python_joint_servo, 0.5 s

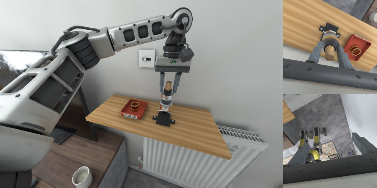R joints -4 146 18 67 142 -115 1, 341 -390 1299, 0 0 -100, 0 -100 0, 110. L joints 118 25 -94 80 -66 102 -104, 467 109 1113, 0 0 -100, -35 94 0, 39. Torso joints 368. Base. Head 28 28. Camera 120 43 1270, 78 42 -47, 47 -88 0
right.servo_j([-0.073, 2.550, 0.320, 1.162, 2.486, -2.011, 0.020])
right.gripper.move(0.110)
left.servo_j([2.061, 0.442, -1.636, 1.390, -1.157, 1.788, -1.810])
left.gripper.move(0.039)
torso.move(0.368)
base.move(0.000, 0.000, 0.000)
head.move(0.492, 0.488)

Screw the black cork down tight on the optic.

right.servo_j([-0.071, 2.547, 0.319, 1.168, 2.486, -2.008, 0.022])
left.servo_j([2.152, 0.430, -1.783, 1.391, -1.062, 1.708, -0.784])
torso.move(0.369)
head.move(0.489, 0.488)
